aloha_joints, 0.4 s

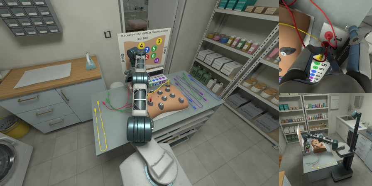R joints -18 41 62 23 -47 96 48, 700 -119 990, -3 -7 -100, 91 -41 0, 5, tips 0 -11 157, 99 0 155, 0 13 158, -97 0 155. Torso joints 595. Base. Camera 15 132 1570, 65 -27 -71, -38 -93 0
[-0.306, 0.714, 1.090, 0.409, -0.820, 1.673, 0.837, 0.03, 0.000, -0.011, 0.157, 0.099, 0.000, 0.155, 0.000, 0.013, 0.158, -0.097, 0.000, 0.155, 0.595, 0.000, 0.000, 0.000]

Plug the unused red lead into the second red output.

[-0.470, 0.954, 1.077, 0.433, -0.961, 1.662, 0.904, 0.00, 0.000, 0.011, 0.144, 0.098, 0.000, 0.156, 0.000, -0.021, 0.134, -0.097, 0.000, 0.155, 0.595, 0.000, 0.000, 0.000]
